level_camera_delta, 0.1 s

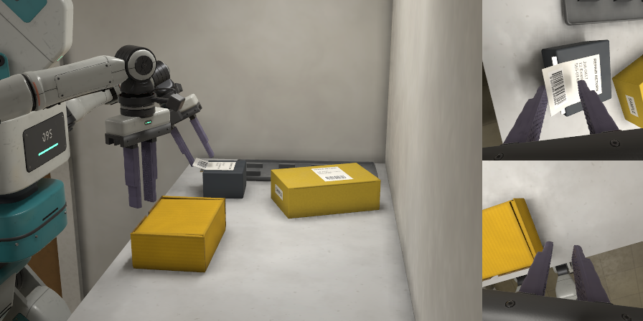R -194 426 1216, 0 100 1, -57 0 -82, 30. L -117 511 1796, 45 89 -4, 89 -45 -7, 47. Base. Camera 1411, 0 28 96, 100 1 0

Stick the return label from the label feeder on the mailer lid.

R500500500 L500490500500500500466
